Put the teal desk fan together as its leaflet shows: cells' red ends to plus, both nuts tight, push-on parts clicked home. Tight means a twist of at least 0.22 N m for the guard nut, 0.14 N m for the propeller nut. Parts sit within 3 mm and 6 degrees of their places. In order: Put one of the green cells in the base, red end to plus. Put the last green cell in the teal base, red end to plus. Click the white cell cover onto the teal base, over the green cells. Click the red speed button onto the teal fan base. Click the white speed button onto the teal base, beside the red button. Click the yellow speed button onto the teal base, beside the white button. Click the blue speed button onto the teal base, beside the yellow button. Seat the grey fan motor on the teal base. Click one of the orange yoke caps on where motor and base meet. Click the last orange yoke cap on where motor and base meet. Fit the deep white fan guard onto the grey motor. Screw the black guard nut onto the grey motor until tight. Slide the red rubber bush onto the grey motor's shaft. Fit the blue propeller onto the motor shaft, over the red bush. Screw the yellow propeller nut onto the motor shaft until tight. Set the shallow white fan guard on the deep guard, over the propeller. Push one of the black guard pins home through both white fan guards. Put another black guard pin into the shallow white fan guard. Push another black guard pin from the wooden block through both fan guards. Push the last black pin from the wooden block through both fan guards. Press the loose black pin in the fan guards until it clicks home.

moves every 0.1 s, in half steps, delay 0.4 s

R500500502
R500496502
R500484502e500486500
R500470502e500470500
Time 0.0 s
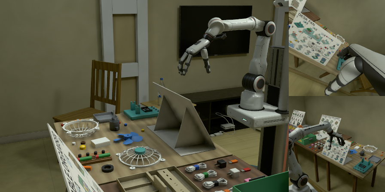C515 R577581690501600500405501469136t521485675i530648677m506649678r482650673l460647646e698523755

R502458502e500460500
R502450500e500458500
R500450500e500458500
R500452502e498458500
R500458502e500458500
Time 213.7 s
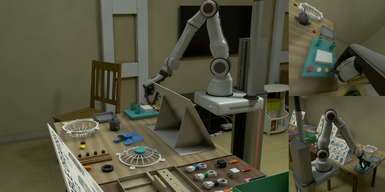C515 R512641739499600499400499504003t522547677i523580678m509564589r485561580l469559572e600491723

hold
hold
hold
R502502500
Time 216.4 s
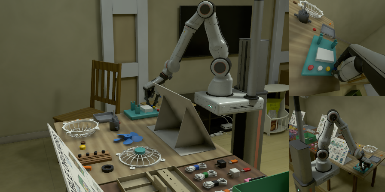C515 R512645739499600499400499504003t522547677i523579678m509564589r485561580l469559572e595492725

hold
Rt500513496i501488496m500500499r500501499
Rt500509498i501493498
hold
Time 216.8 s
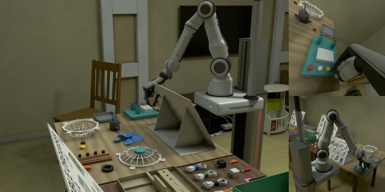C515 R512645739499600499400499504003t522547677i523580678m509564589r485561580l469559572e596492724

hold
Rt500505499i500496499
Rt500501500i499500500
Rt500499500i499501500
Rt500499500i500502500
Rt500498499i500502499
R502498500t500498499i500503499
Rt500493499i499510500m500499506r500498505l501498505
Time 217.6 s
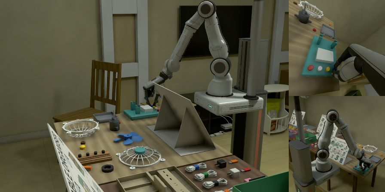C515 R512644739499600499400499504006t521545677i523581679m509564589r486561579l469559572e596492724

Rt500494500i499510501
Rt500498500m499498511r500497510l501497508
Ri499503500m499500506r500499506l500499505
R500494500m499501506r500500505l500500504
R500482500m500500503r500500503l501500502
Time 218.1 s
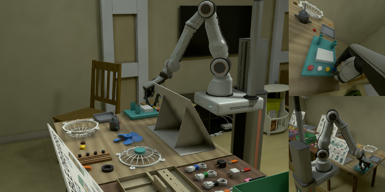C515 R512644739499600499400499504011t521542676i523585678m510563590r486561580l469559573e597492724

R502472500m500500503r500499504l501500502
R502468500m500500503l501500502
R502476500m500500503l500500502
R500488500m500500503
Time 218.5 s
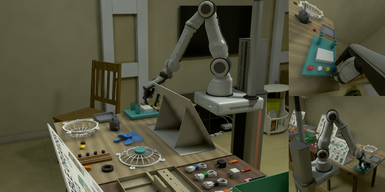C515 R512644739499600499400499504017t521540677i522593678m509562600r486558589l469556581e597492724

Rl501499501
Ri500499500m499500501
hold
Ri501500500
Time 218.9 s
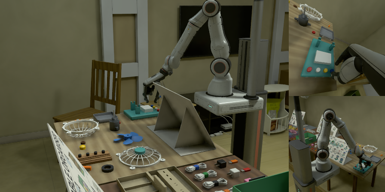C515 R512638739499600500400499504017t521540676i521593678m509562603r486557593l469556583e603490722

hold
Rt500494501i501508501m499500506
Rt499478503i501525503m498507531
Rt500459502i505538502m498539562
Rt500454498i509543498m500572562
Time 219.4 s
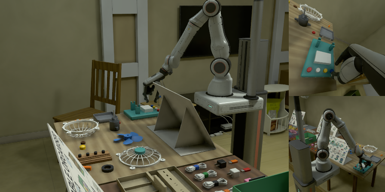C515 R512638739499600499400499504016t521540676i523593678m508562605r486557594l470555584e603490722

Rt501467495i507524497m503571537
Ri507515496m500543509
Rm500522500
Ri502508498m499512500
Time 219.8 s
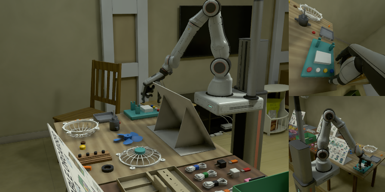C515 R512638739499600499400499504074t521508680i527626681m508582657r486557594l470555584e603490722

Rt500499500i500507498m500507500
hold
hold
Ri499500500m501500500
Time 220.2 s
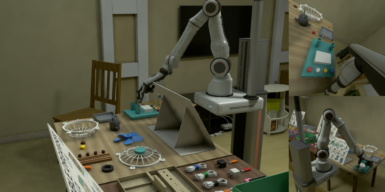C515 R512638739499600499400499504136t522485675i535643679m508645678r486557594l470555584e603490722

R500496498t500504501i499494501m501496500
R495490492500498500500t500509501i499488501m501491499
R485480483500496500500t500511501i500487501m500489500
R476468474498494500500t500513500i500489500m500488500
R468456466496492500500t500512500i500489500m500487500
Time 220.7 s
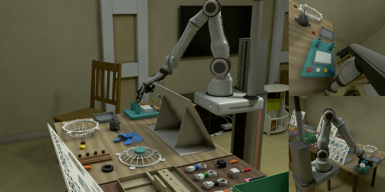C515 R512638739499600499400499504136t522484675i534649677m508649678r486557594l470555584e603490722

R465454463496492500500t500512500i500489500m500488500
R463454459496492500500t500514500i500489500m500488500
R463452459496490500500t500513500i500489500m500488500
R457450453494488500500t500502500i500499500m500499500
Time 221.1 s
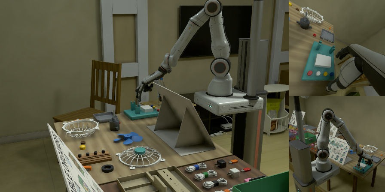C515 R509634735499600499400499501117t522497677i534634678m509637678r486557594l470555584e605490720

R444448440492486499500t500512500i500494500m500494500r500500498l500500498
R431454427492484499500t500502500i500497500m500496500r500500501l500500501
R426466418492484499500t500503500r500500501l500500501
R422480414492482499500t500507499i500496499m500496499r500501500l501500500
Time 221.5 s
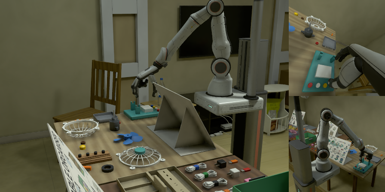C515 R499622725499600496400499493082t522515677i533618678m509619678r486557594l470555584e608489718

R422494414490482499500t500499500i500499500m500499500r500501500l501500500
R420506414490482499500r500499500
R422518416490482499500r500499500l500500501
R422528416490482501500
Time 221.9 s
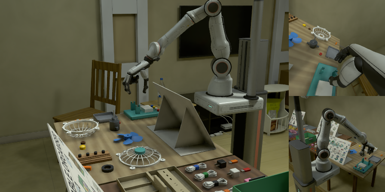C515 R486615711501600492401500483075t522519677i533615678m509616678r486557594l470555585e601490718

R426540420490484501500
R431546425490486501500
R441544435492488501500
R452536448492490501500
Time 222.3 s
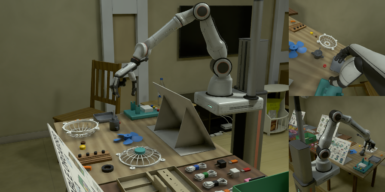C515 R467617690506599487405502468075t522518677i533614678m509615678r486557594l470555585e578499715

R468524466494494504500
R483514483496496504500
hold
R500500500
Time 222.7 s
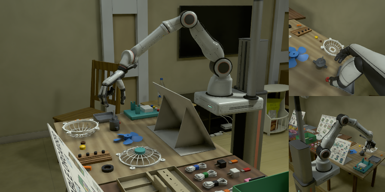C515 R454625676509598484409502458075t522518677i533614678m509615678r486557594l470555585e565507712

hold
hold
hold
R507502492502502502500
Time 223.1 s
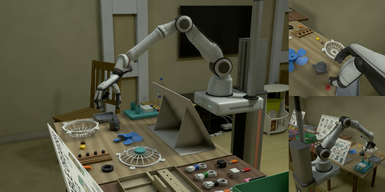C515 R450629671510598482411501454075t522518677i533614678m509615678r486557594l470555585e559512710

R511506481504502502500
R519514463508500505500
R524520452512500507500
R528524442513500509500
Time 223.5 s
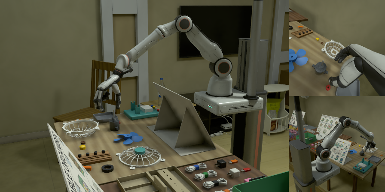C515 R450629671509598482411500455075t522518677i533614678m509615678r486557594l470555585e559512710

R528526444513500509500
R523532460512500507500
R514536477
R507534492
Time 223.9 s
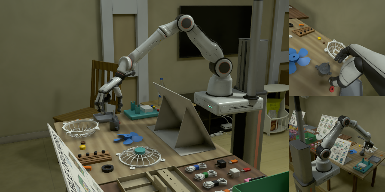C515 R453633663505599488410499456075t522518677i533614678m509615678r486557594l470555585e562511704

R500528500
R500520502
R502514502
hold
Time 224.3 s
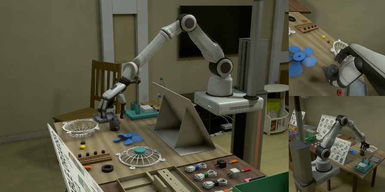C515 R457640655501600495410499456075t522518677i533614678m509615678r486557594l470555585e562511700

hold
hold
Rt500503500i500497500m500497500
Rt500506500i500495500m500495500
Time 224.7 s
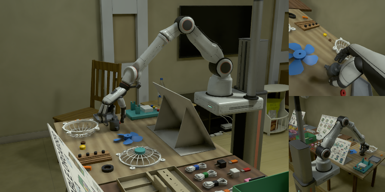C515 R457645655502600495410499455075t522518677i533614678m509615678r486557594l470555585e559514699

Ri500495500m500495500
Rt500505500i500495500m500495500
Rt500504500i500495500m500495500
Rt500504500i500494500m500495500
Rt500499500i500494500m500495500
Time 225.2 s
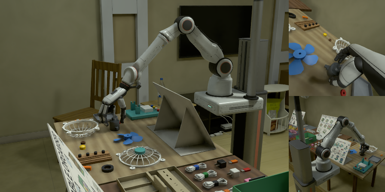C515 R457645655502600494410499456070t522521677i533611678m509612678r486557594l470555585e559514699

Ri500494500m500495500
Ri500494500m500495500
Ri500494500m500495500
Ri500494500m500495500
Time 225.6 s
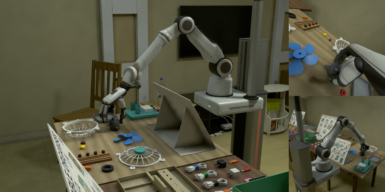C515 R457645655502600494410499456058t522525677i533605678m509605678r486557594l470555585e559514699

Rt500504500i500498500m500499500
Rt500511499i500497499m500498499r500501497l500500497
Rt501517498i499495498m500496498r500500496l501500496
Rt501517497i499494498m500494498r500500496l501501496
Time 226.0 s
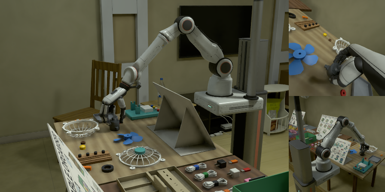C515 R457645655501600494410499456053t522523677i533597679m509599678r486557594l470555585e559514699

Rt501517497i499491498m500492498r500500496l501501496
Rr500500496l501501496
Rr500501496
Rr500501496l500501497
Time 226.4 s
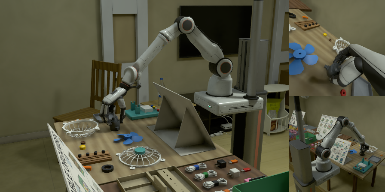C515 R457645655502600494410499456050t522526677i533596678m509599678r486557590l470556582e559514699

Rr500501496l500501497
hold
Rr499501497l500501497
hold
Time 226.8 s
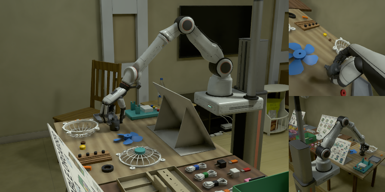C515 R457645655501600494410499456049t522526677i534596678m509598678r486557586l470557578e559514699

hold
R502488502r500502499l500501499
R504478506
R509462517
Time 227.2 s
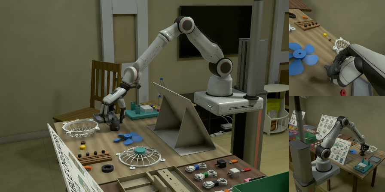C515 R457645655501600494410499456049t522526677i534596678m509598678r486558582l470558574e559514699

R516448529r499502499
R525430546500502500500
R530418558
R537420571500502498500
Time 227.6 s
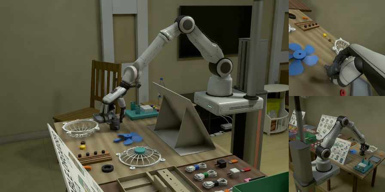C515 R457643656501600494410499455050t522526677i534596678m509599678r486560580l469559573e562511701

R542432581
R545448592500502498500
R549462598
R553480602500502496500
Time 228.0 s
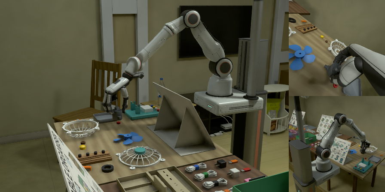C515 R462627666500600494410497457049t522526676i534596678m509599678r485561580l469560572e574501707

R552494604500504496500
R550506604
R549512596500502496500
R542520579500502496500
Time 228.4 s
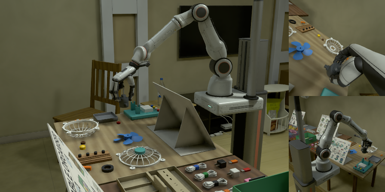C515 R470618683500600494409497458049t522526676i534596678m509599678r485561580l469560572e584496713

R530526558
R518530531
R507526511
R504516500
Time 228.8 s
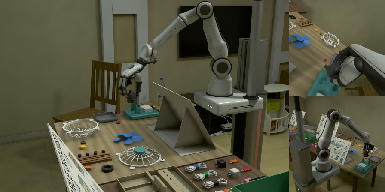C515 R481618705500600493408497460049t522526676i534596678m509599678r485561580l469560572e592493719

hold
hold
hold
hold
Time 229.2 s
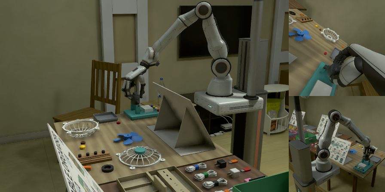C515 R485624713501600492408498461049t522526676i534596678m509599678r485561580l469560572e590494721

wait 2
R500500500502504500500
R498502500502506500500
R498502500
R500498502500502502500
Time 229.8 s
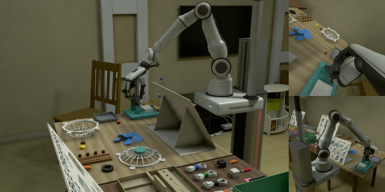C515 R485625713502600493408499461049t522526676i534596678m509599678r485561580l469560572e590494721

Rt502517498
hold
R502498500
hold
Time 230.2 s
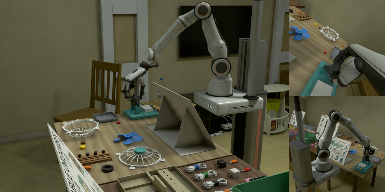C515 R484626713502600494407499463049t521526676i534596678m509599678r485561580l469560572e589494721

hold
R502498498502498500500
R502500498502496500500
R502504498500494500500
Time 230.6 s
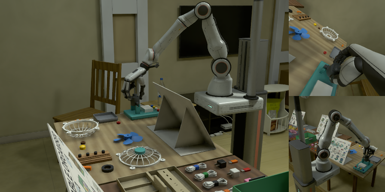C515 R484626713501600494407499464049t522526677i534596678m509599678r485561580l469560572e590494721

R502508500500496500500
R502510500
R502510498
hold
hold
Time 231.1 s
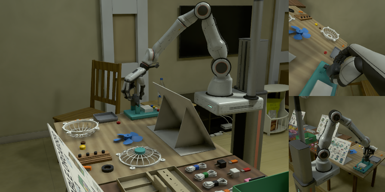C515 R484626713501600494408499461049t522526677i534596678m509598678r485561580l469560572e589494721

hold
R504500498
R504496496
R502494496502500500500
R502494498506500502500
R502496500506500504500
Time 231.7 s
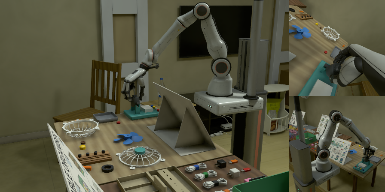C515 R484627713501600494408499461049t522526677i534595678m509598678r485561580l469560572e588494721

R502494500506500502500
R502494500506498502500
R500496500506498502500
R502496500506500502500
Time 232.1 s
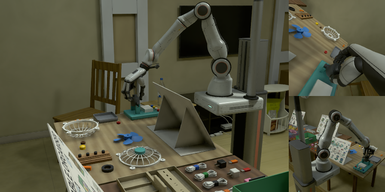C515 R484627713500600497408499461049t522526677i534595678m509598678r485561580l469560572e589494721

R502494500506500504500
hold
R502496500504500502500
hold
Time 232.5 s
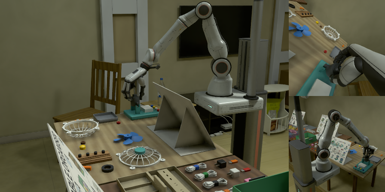C515 R484626713499600501408499460049t523526677i534595678m509598678r485561580l469560572e590493720

hold
hold
R500500500
R502502500502500500500
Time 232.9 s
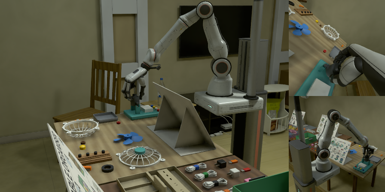C515 R484626713497600504408499460049t523526677i534596678m509598678r485561580l469560572e592493719

R502504500504500502500
R502504498504500502500
R502504498504500502500
R502502498504500502500
R502502498
